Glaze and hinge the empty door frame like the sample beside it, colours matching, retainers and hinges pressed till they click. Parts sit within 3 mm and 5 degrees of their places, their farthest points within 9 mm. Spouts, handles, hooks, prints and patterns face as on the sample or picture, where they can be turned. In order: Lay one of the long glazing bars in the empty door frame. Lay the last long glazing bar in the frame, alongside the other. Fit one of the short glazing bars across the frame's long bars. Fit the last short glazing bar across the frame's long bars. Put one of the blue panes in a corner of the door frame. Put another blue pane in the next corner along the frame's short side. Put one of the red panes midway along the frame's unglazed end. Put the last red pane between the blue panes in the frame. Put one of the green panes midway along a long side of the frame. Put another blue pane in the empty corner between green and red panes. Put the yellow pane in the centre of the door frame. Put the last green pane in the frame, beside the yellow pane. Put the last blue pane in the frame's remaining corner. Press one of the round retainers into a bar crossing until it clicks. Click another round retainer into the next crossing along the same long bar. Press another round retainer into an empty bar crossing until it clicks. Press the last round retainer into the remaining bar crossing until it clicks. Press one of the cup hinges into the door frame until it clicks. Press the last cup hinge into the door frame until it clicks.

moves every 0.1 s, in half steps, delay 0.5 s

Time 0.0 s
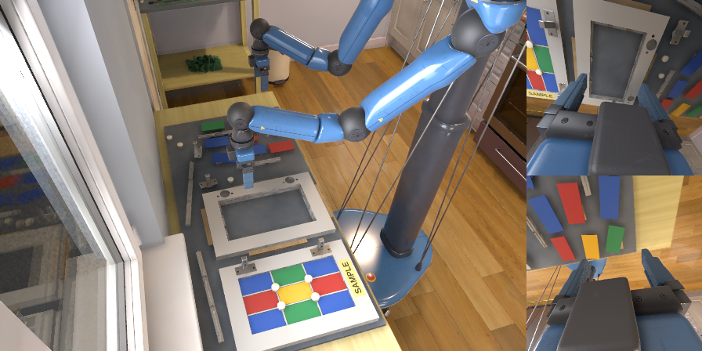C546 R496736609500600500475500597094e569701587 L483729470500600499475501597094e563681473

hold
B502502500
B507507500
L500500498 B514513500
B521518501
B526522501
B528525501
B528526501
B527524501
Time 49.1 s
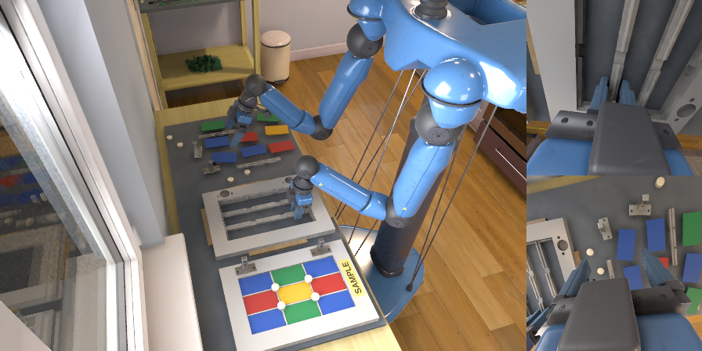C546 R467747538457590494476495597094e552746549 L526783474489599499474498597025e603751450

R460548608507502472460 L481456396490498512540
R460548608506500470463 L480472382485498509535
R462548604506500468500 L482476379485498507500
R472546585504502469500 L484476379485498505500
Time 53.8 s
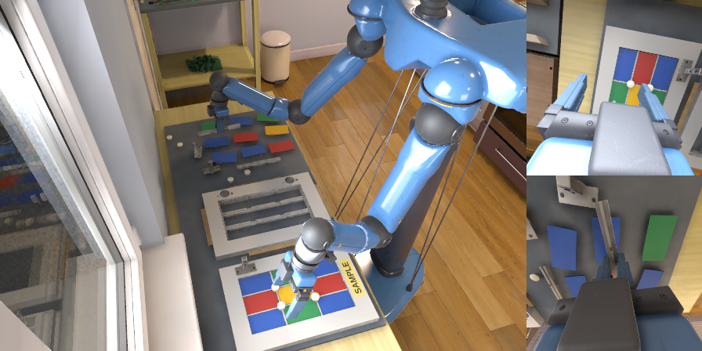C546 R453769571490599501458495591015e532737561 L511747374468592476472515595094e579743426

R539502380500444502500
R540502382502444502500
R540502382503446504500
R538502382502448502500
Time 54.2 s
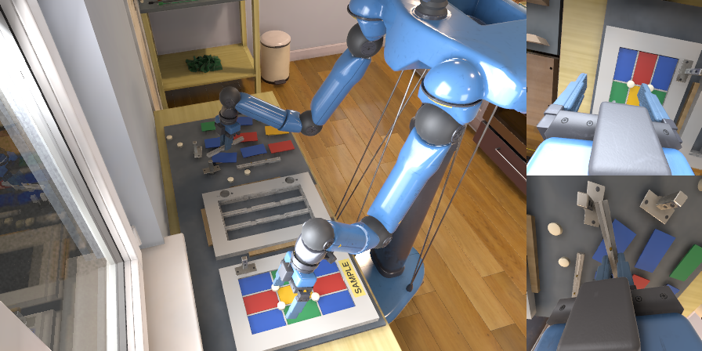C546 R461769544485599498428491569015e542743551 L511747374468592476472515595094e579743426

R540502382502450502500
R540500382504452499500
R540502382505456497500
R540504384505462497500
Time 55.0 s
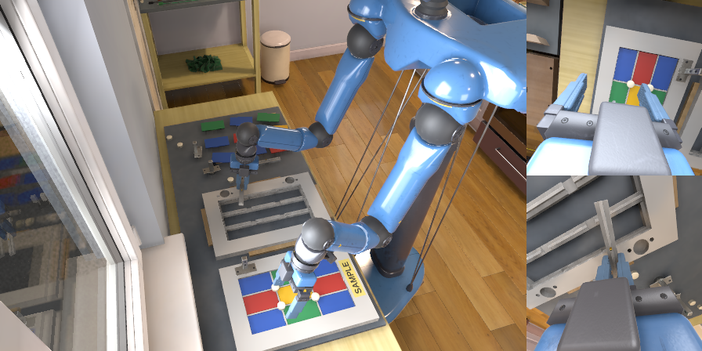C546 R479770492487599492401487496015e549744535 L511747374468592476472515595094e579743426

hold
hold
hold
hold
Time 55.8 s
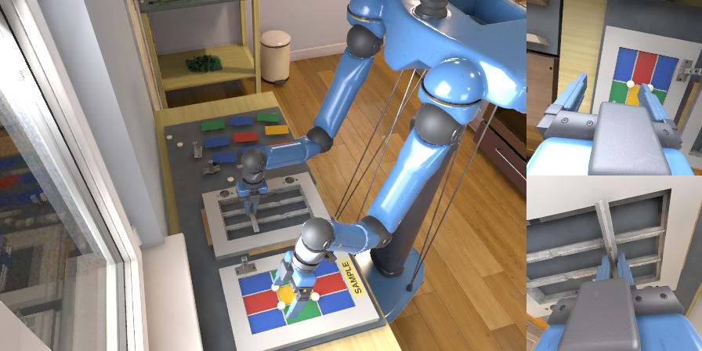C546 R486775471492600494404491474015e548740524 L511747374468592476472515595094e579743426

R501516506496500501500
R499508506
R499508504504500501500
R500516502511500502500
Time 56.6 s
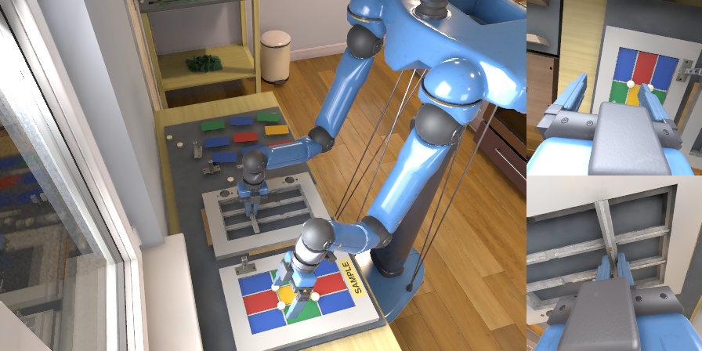C546 R486778472492599492404490475015e550742526 L511747374468592476472515595094e579743426

R515520505 L495502497
R517520505
R517522505503500493500
R513524504504500491500
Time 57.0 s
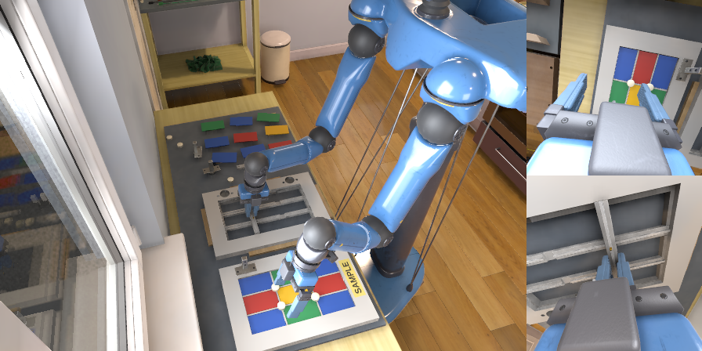C546 R486778471489599496404488474015e550741525 L512746375468592476472515595094e579743426

R511530506505500487500
R511534504505500485500
R509540502505500483500
R505544503507498482500
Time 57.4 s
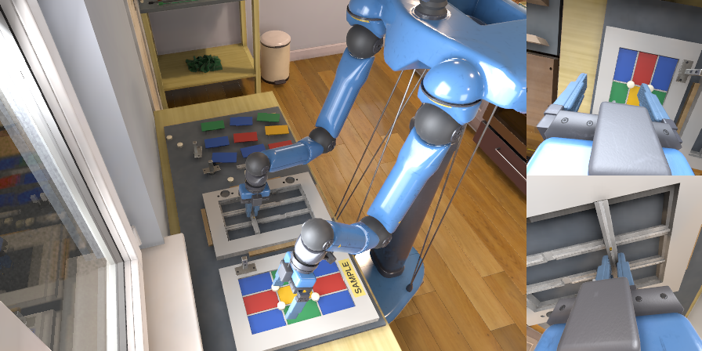C546 R487778471488599495404487474015e551742526 L511747374468592476472515595094e579743426

R503552504505498483500
R500556502503500485500
R500552502502500491500
R500550502502500498500
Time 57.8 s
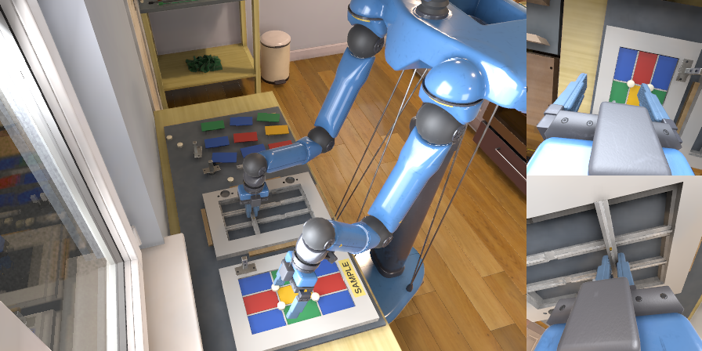C546 R487779471493600497404493475015e549741524 L511746374468592476472515595094e579743426

R500540502500500500500
R500530502
R500528502
hold
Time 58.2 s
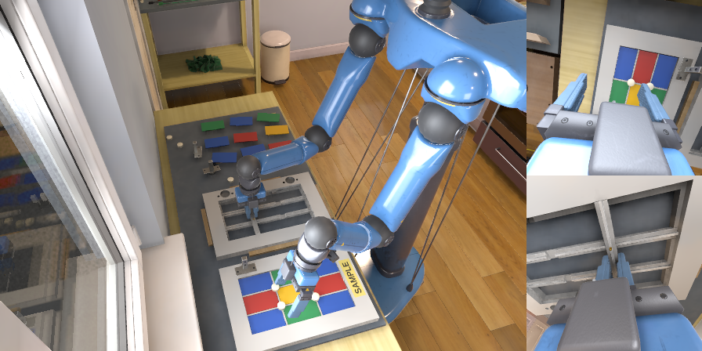C546 R487780471501600499403500474015e545738522 L512746375467591476472515595094e579743426

hold
hold
R502518502499500506500
R505512503497500515500
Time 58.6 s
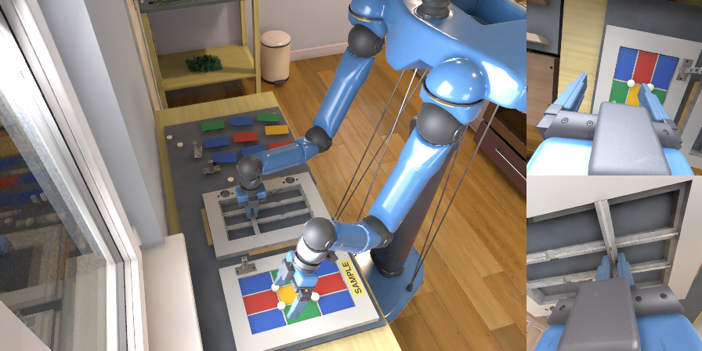C546 R487780471499600499403499474015e546739523 L512747374468592476472515595094e579743426

R509510504498500511500
R513510505
R515508505
R515510505
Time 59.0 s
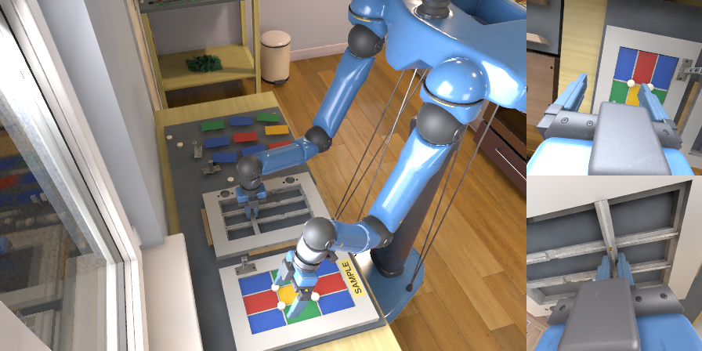C546 R487780471498600499403498474015e546739523 L512746374468592476472515595094e579743426

R515512505
R513516504502500491500
R509526502506500480500
R502534502507500474500
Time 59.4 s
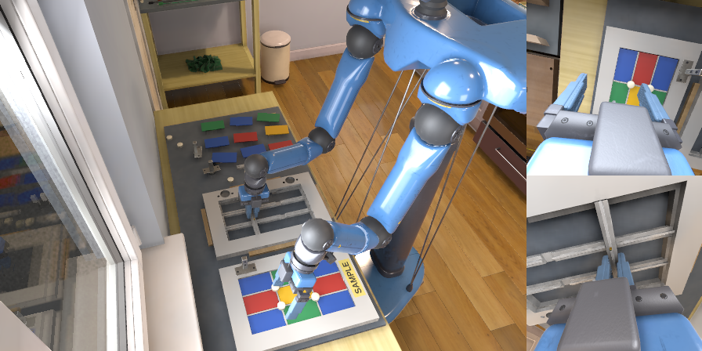C546 R487780471490599496404490474015e550742525 L511747374468592476472515595094e579743426

R500538502506500480500
R500540502502500491500
R500536502502500498500
R500528502500500500500
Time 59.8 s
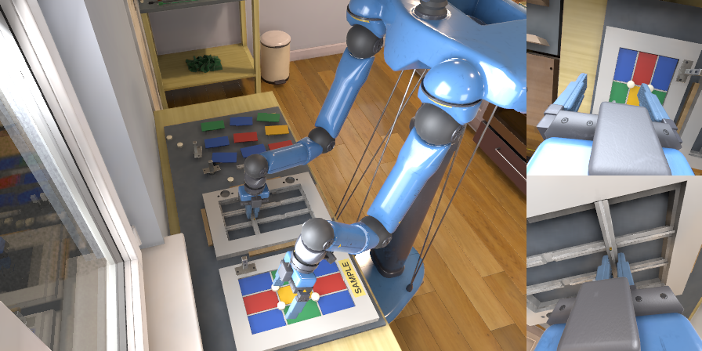C546 R487780471492600497404492474015e550741525 L511747374468592476472515595094e579743426

hold
hold
hold
hold
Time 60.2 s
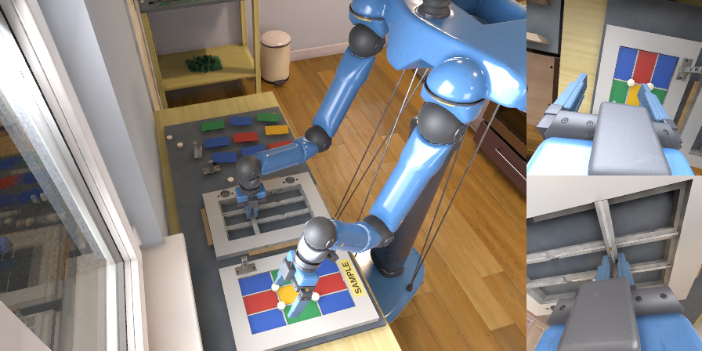C546 R487780471500600499403500474015e545738522 L512746375468591476472515595094e579743426

R496518501504500489500
R492512500506500480500
R487510498505500485500
R487510498
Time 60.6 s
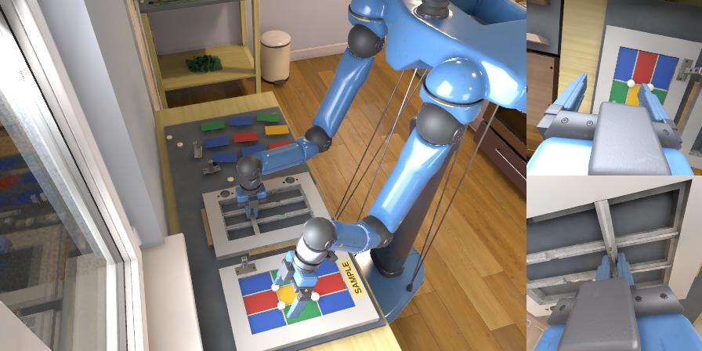C546 R487780471499600499403499474015e546739523 L512746374468592476472515595094e579743426

R487512498
R487512498
R487516498499498504500
R490520500497498507500
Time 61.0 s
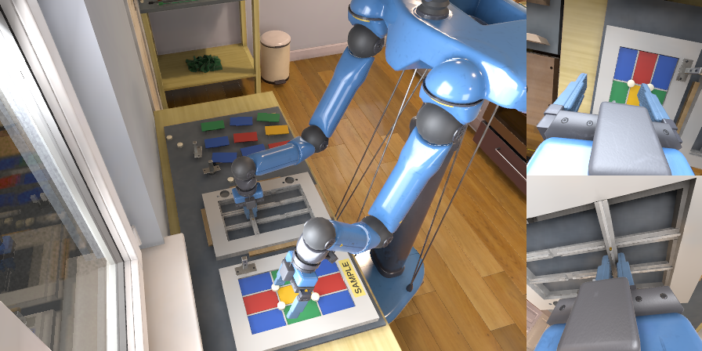C546 R486780471508600501404508474015e542737521 L511746374468592476472515595094e579743426

R496528501495498517500
R500538502495498524500
R505540503
R505542503
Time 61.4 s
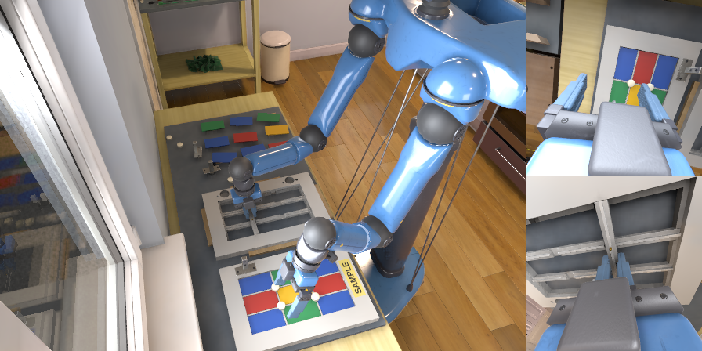C546 R486780471510600502404510475015e541735520 L512746374468591476472515595094e579743426

R505534503502498491500
R505528503
R505528503502498491500
hold
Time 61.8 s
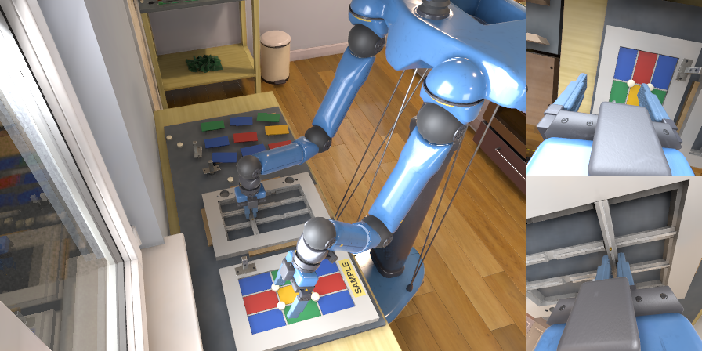C546 R486780471496600498403496475015e545739523 L512746375468591476472515595094e579743426

hold
hold
R509522504500498500500
R515516505499498506500
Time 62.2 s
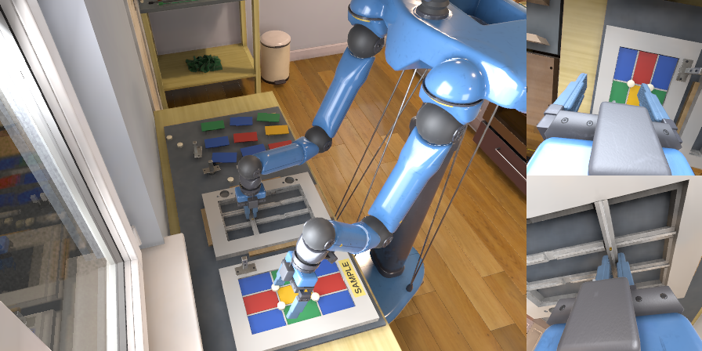C546 R486780471497600498403497475015e546739523 L511747374468592476472515595094e579743426

R520516506498498509500
R520516508498500509500
R522516508502500498500
R522516508504500487500
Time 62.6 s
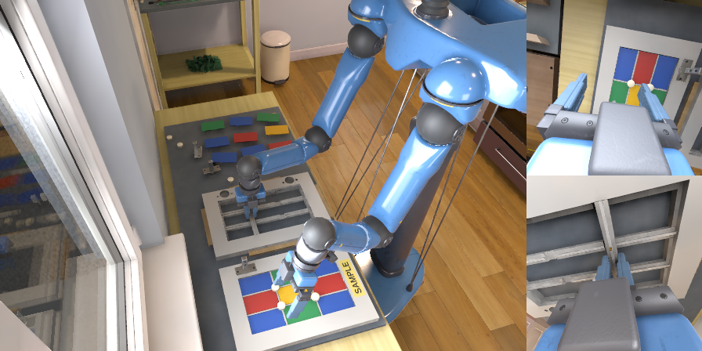C546 R486780471498600498403497475015e546739523 L511746374468592476472515595094e579743426

R522516508502498491500
R522516506502500498500
hold
R522516508504500489500
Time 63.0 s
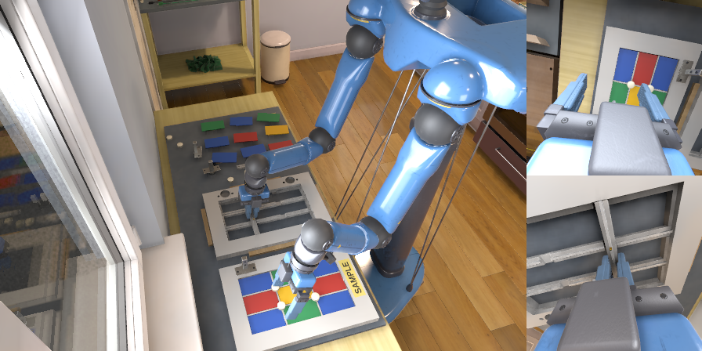C546 R486780471488599496404487475015e551742526 L511747374468592476472515595094e579743426

hold
hold
hold
R526514509508496478500
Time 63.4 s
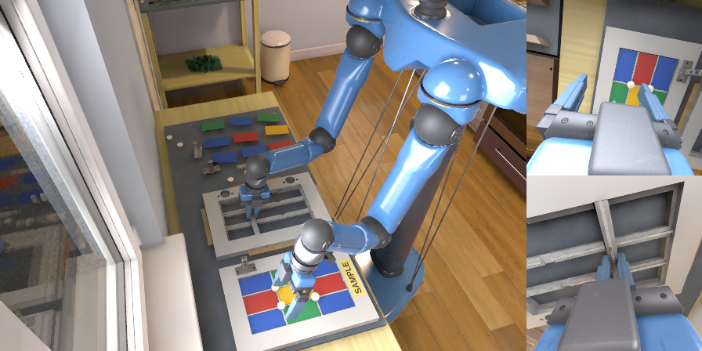C546 R487780471488599496404488475015e551742526 L510747374468592476472515595094e579743426

R531510510510496469500
R528510509505496485500
R528510509500498502500
R528510509503498493500
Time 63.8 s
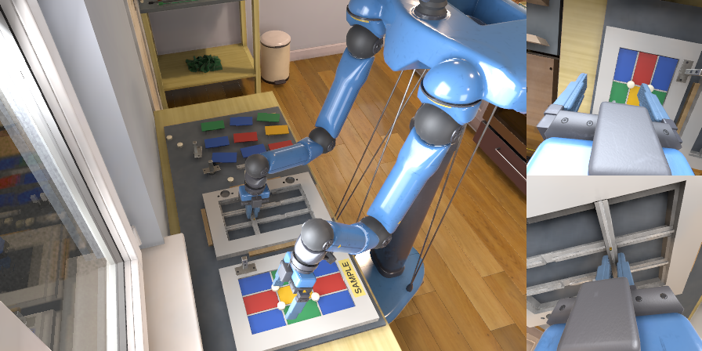C546 R487780471490599496404489475015e551742526 L511747374468592476472515595094e579743426

R528510509506498478500
R528510509504498487500
R528510509500498502500
R528510509503498493500
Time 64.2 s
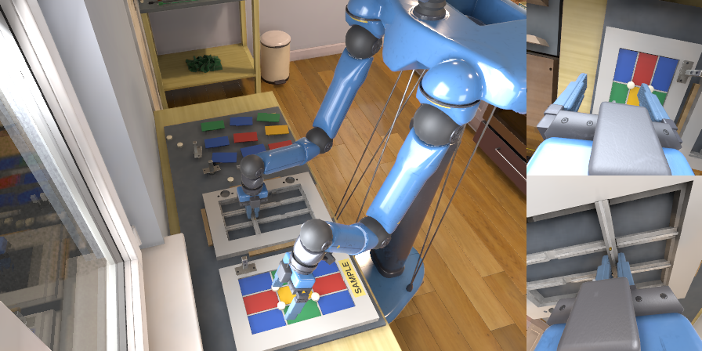C546 R487780471496600498404495473015e548741524 L510747374468592476472515595094e579743426

R528508509508498478500
R528510509505498487500
R528510509500498502500
R526516509503498493500
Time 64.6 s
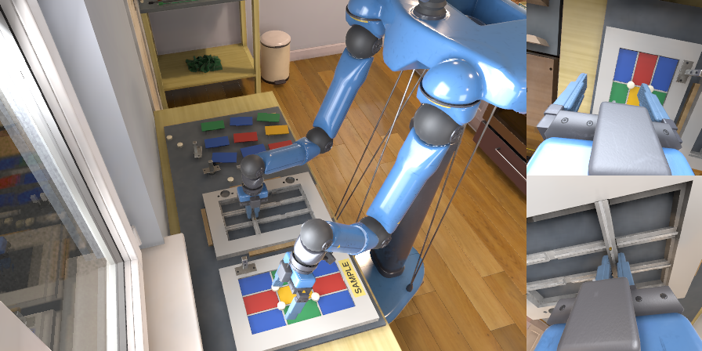C546 R487780471496600498404496473015e548741524 L510747374468592476472515595094e579743426

R526520509507498476500
R526520509507498474500
R526520509506498480500
hold
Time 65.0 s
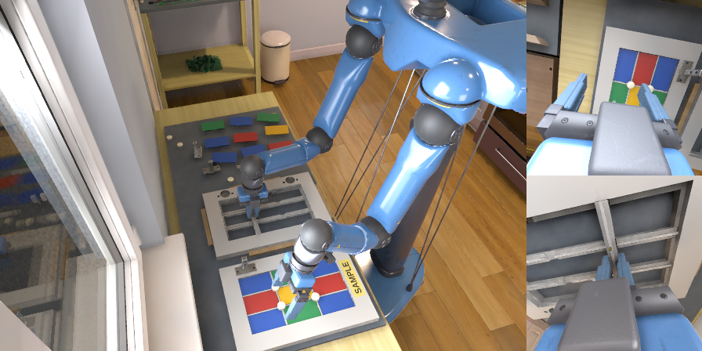C546 R487780471495600498404495474015e548741524 L510747374468592476472515595094e579743426

hold
R518528507501500496500
R509536504500500502500
R505536503501500494500
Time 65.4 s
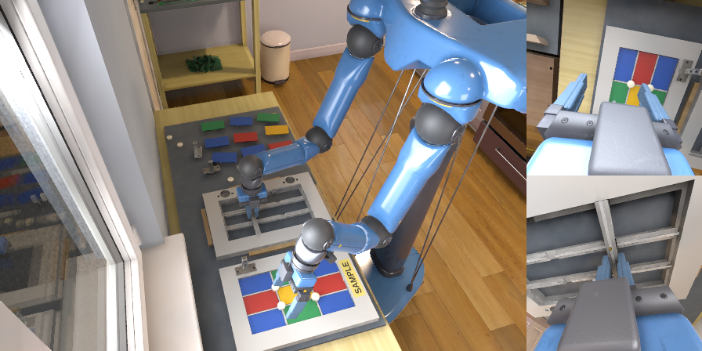C546 R487780471499600499404499474015e547740524 L511747374468592476472515595094e579743426

R502534502501500484500
R500534502496500493500
R500536502495500505500
R500536502498500498500
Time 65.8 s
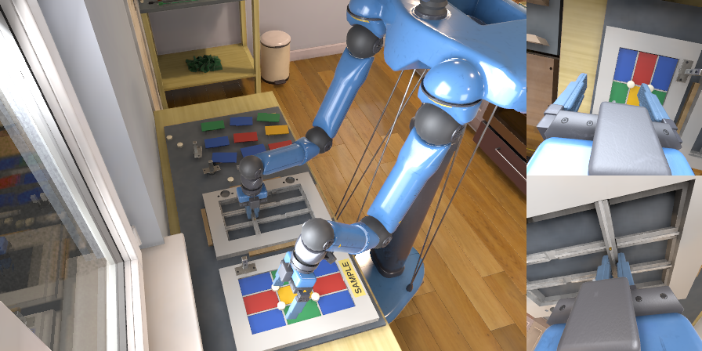C546 R487781471497600499403497474015e547740523 L511747374468592476472515595094e579743426

R500538502502500487500
R500540502499500494500
R500540502497500507500
R500540502498500502500
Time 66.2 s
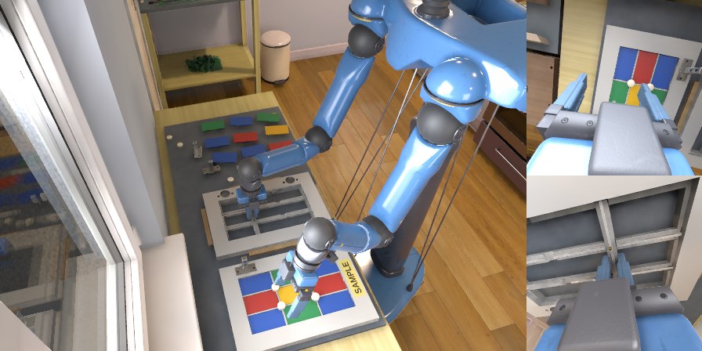C546 R487782471498600500403498474015e546739522 L512746374468592476472515595094e579743426

R500538500501500494500
R500526500
R500516500
R500514500500500498500
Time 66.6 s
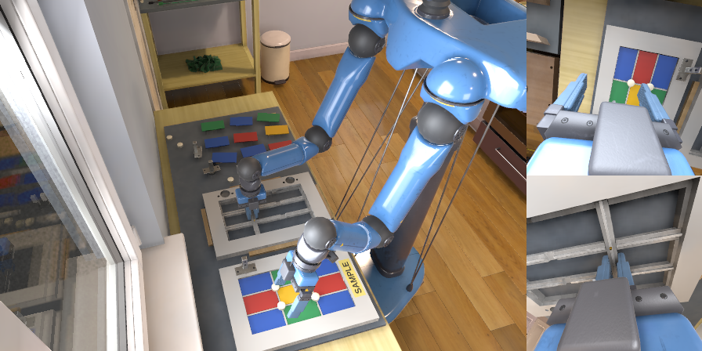C546 R487782471500600500403500474015e545739522 L512746374468591476472515595094e579743426

hold
hold
hold
R500506500
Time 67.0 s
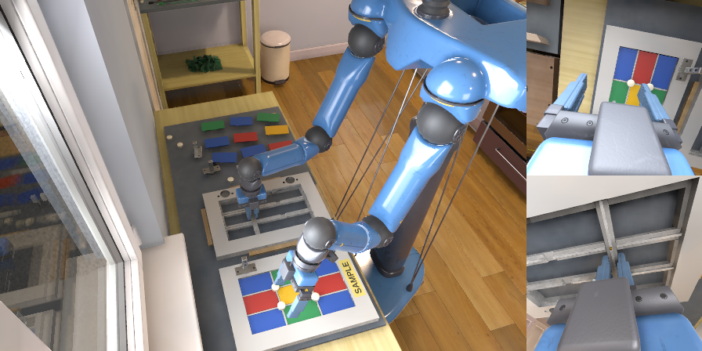C546 R487782471500600499403500474015e546739523 L512746374468592476472515595094e579743426

R500500500500500498510
hold
R500498500
hold
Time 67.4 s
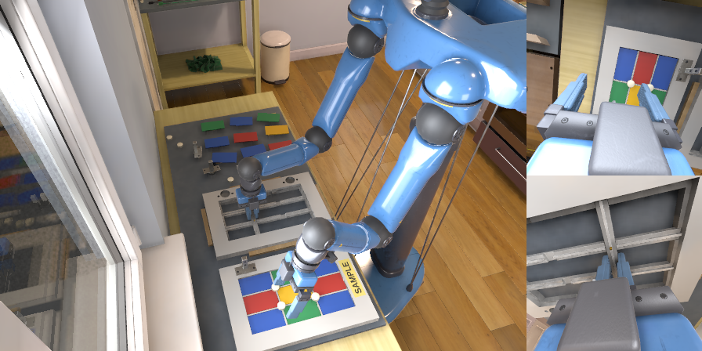C546 R487782471500600499403500474015e546739523 L511746374468592476472515595094e579743426

hold
hold
hold
hold
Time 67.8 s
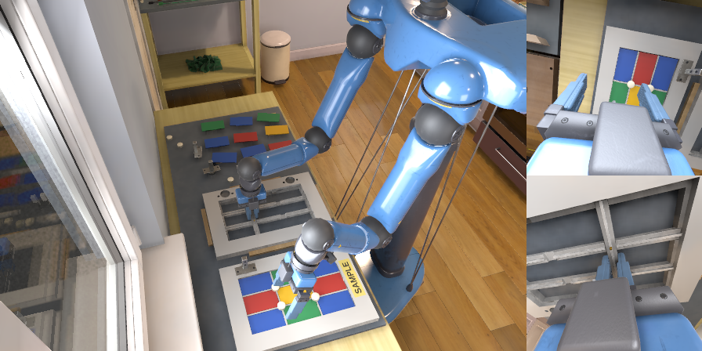C546 R487782471500600499403500474016e546739523 L511747374468592476472515595094e579743426

R500476502498500502500
R498456509497500505500
R488466541497500505500
R478488572499500504500
R479502569500500500500
R487508547504500497500
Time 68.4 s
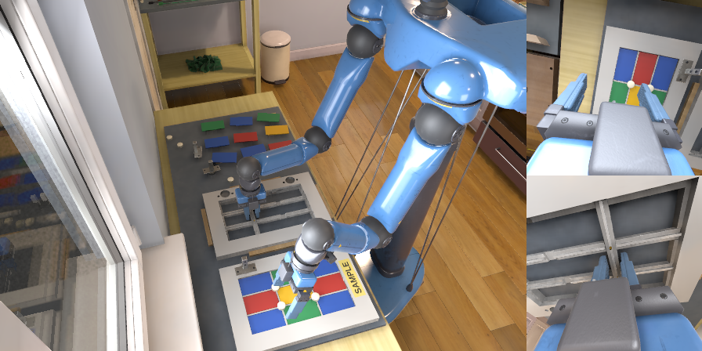C546 R487782471501600499403501474025e546739523 L511747374468592476472515595094e579743426

R495504524
hold
hold
R500500500500500500475
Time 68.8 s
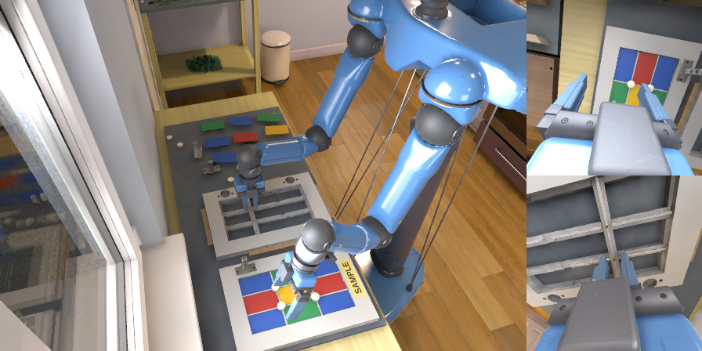C546 R484775480497600497403496474025e547741527 L511747374468592476472515595094e579743426

hold
hold
hold
hold
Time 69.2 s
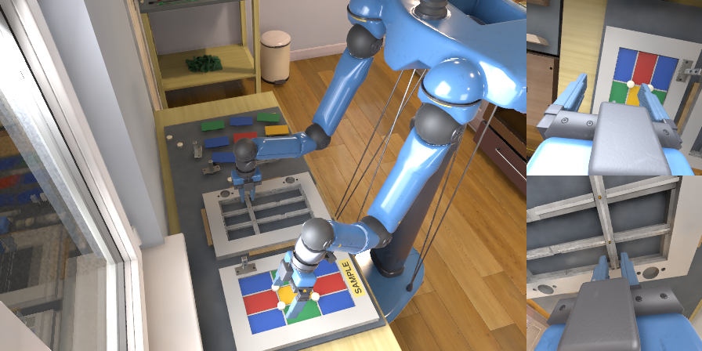C546 R483776486498600499403498474025e547742530 L511747374468592476472515595094e579743426

hold
R502502500
R500508500
R500514500
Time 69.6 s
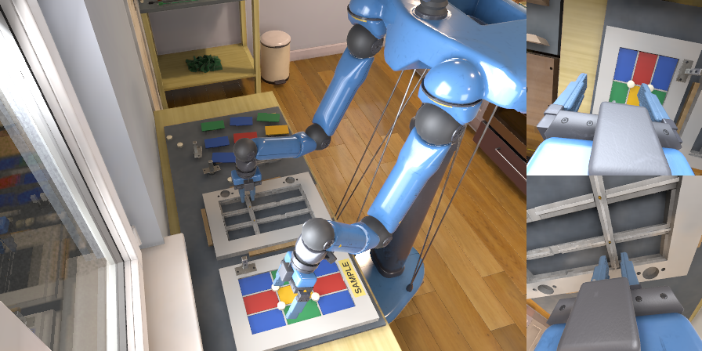C546 R483776486498600499403498474025e547742530 L511747374468592476472515595094e579743426

R500520500
R502526500
R502532500
R502540502
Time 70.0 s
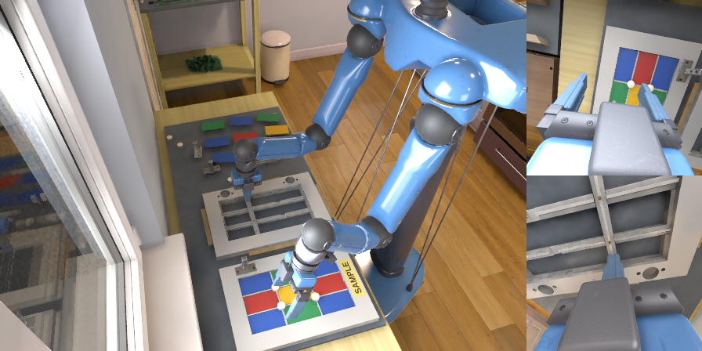C546 R483776486498600499403498474000e547742530 L511747374468592476472515595094e579743426

R502542502
R502532500
R502520500
R502506500
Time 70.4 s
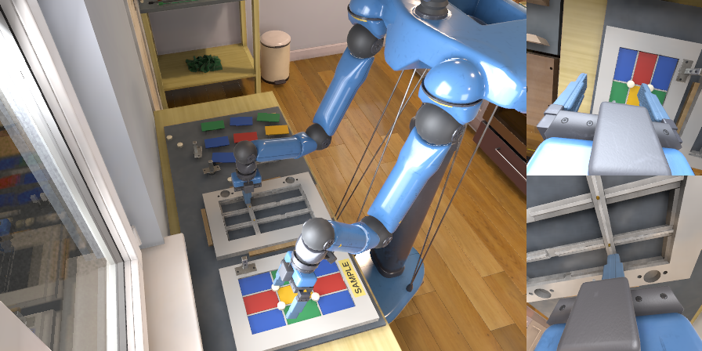C546 R483778486498600499403498474000e547742530 L511747374468592476472515595094e579743426

R502504500
hold
hold
hold
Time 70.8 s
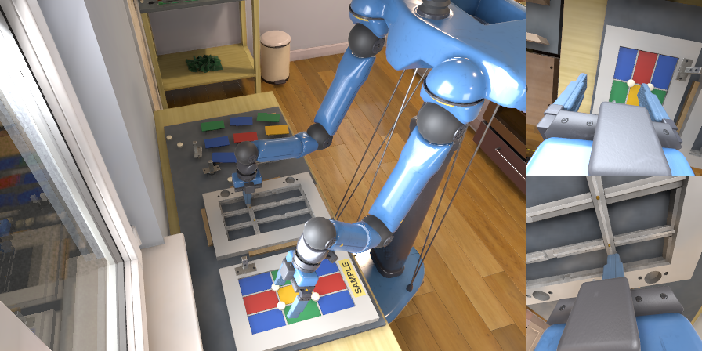C546 R483779486497600498403497474000e548742530 L512746375468592476472515595094e579743426

R501488496498500500500
R503474485498500502500
R513478453
R524490418500500500500
